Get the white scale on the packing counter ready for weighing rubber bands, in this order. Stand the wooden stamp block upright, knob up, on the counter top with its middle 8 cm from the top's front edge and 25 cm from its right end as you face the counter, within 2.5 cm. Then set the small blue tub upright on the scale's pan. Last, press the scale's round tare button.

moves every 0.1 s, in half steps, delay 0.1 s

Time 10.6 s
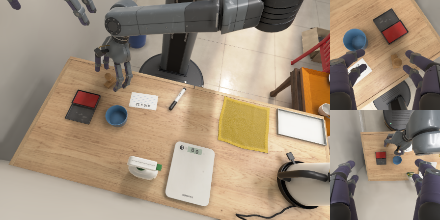C566 R437582353500600500597500477151t522413676i522587676m478587676r478413676e395555442 L456665355469590471431500572104t522562676i522438676m478438676r478562676e576574357

L536502417500490500500
L531506427500492500500
L525510436500494500500
L514514449500494500500
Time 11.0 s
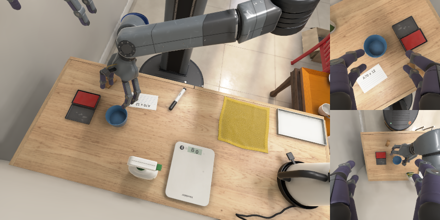C566 R437582353500600500597500477151t522413676i522587676m478587676r478413676e395555442 L465666336472591469425500567105t522562676i522438676m478438676r478562676e585576356

L507518461
L502518478
L499516488
L498508496
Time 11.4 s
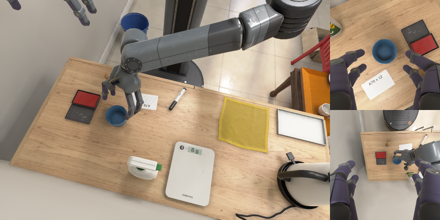C566 R437582353500600500597500477151t522413676i522587676m478587676r478413676e395555442 L466670328472591468424499565105t522562676i522438676m478438676r478562676e585578356

hold
hold
L496516494
L489536487
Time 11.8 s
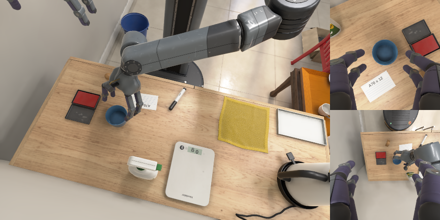C566 R437582353500600500597500477151t522413676i522587676m478587676r478413676e395555442 L466671328472591468424500565105t522562676i522438676m478438676r478562676e584579356

L485550485
L483552483t500495500i500503500m500503500r500496500
L485550485i500504500m500504500r500495500
L487540487
